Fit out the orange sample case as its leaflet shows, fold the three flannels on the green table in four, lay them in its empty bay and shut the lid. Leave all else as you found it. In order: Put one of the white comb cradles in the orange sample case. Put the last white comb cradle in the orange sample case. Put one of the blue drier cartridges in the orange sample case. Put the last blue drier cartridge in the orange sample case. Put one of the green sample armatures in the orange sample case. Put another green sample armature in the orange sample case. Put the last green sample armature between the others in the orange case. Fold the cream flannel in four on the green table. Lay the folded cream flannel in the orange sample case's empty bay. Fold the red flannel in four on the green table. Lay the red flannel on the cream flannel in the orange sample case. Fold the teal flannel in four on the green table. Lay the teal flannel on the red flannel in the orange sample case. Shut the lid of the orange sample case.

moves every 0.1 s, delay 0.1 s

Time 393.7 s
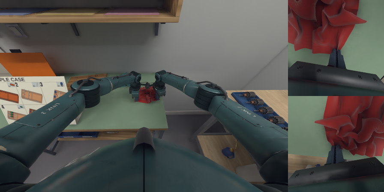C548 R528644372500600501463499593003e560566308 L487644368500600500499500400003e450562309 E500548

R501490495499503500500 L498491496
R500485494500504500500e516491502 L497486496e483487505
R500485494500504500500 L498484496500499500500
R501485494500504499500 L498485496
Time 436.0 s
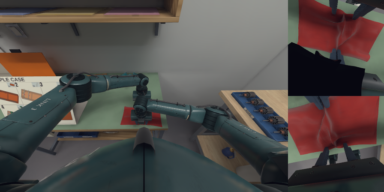C548 R498642320500600506600500501047e570585296 L497638347500599486400500500003e443557310 E500548

R500502500
R500503500
R500504500
R500504500
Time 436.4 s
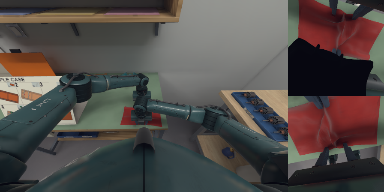C548 R498643320500600506600500501047e570585296 L497638347500599486400500500003e443557310 E500548

R500504500
R500504500
hold
hold
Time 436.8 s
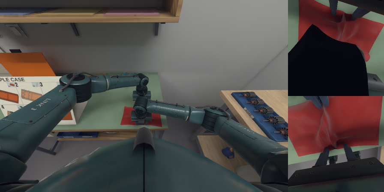C548 R498644320500600506600500501047e570585296 L497638347500599486400500500003e443557311 E500548

R500502500
hold
R500503500
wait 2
R500502500500500500490
R500502500500500500490
R500502500500500500490
R501502500500500500490
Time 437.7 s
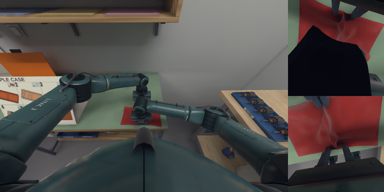C548 R498644320500600506600500501038e569585296 L497638347500599486400500500003e443557310 E500548

R501502500500500500490
hold
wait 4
R499502500500500500490
R498502500500500500490
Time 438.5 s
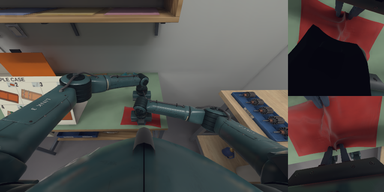C548 R497644320499600506600500501024e569585296 L497638347500599486400500500003e443557311 E500548

R499502500500500500490
R501502500499500500492
R501502500499500500493
hold
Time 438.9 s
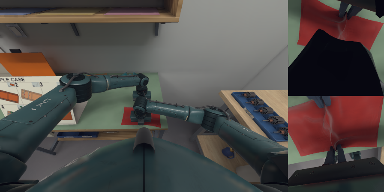C548 R497644320499600506600501501005e569586296 L497638347500599486400500500003e443557311 E500548

R501502500500501499495
hold
hold
R501502500500500500500
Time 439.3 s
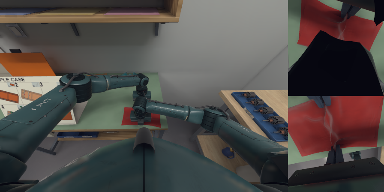C548 R497644320500600506600500501003e569586296 L497638347500599486400500500003e443557311 E500548

hold
hold
R502497500 L500498500
R502492500501500500500 L500495501
R501488500502500500500 L500494501
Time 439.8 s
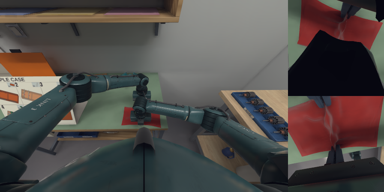C548 R497644320499600506600500501003e569585296 L497638347500599486400500500003e443557310 E500548

R501487500503500500500 L500494500
R500487500 L500494500
R500488500502500500500 L500494500
R500488499502500499500 L500494500
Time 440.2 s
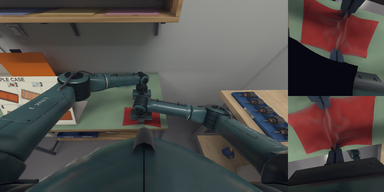C548 R497639320499600509600501501003e570584297 L497636347500599486400500500003e442555311 E500548

R501489499502500499500 L500495500
R500492500501500500500 L500496500
hold
R500500500
